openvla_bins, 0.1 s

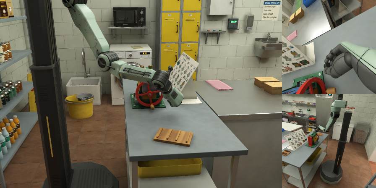R 175 25 1459, -14 18 97, 81 59 0, 13, tips 19 36 148, 32 69 150, 8 67 149, -13 51 68. Base. Camera 1460, 0 -94 -33

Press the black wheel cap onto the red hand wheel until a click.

118 127 128 141 128 132 0 128 128 128 128 128 128 128 128 128 128 128 128 128 128 128
